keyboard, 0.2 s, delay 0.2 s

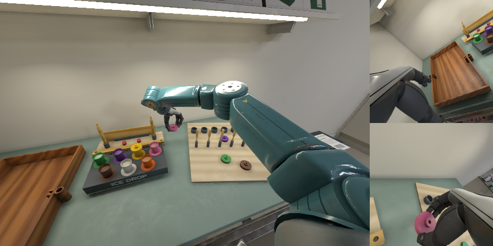R -60 372 538, 0 100 0, 71 0 70, 43, tips 14 16 125, 24 74 125, 6 74 125. L -485 188 -104, 0 100 0, 62 0 -79, 96, tips 15 12 123, 21 -106 124, 4 -106 125. Base. Head -38 33. Camera 503, 0 54 84, 100 0 0

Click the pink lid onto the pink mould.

R> a29 r1 s35 q6 x15
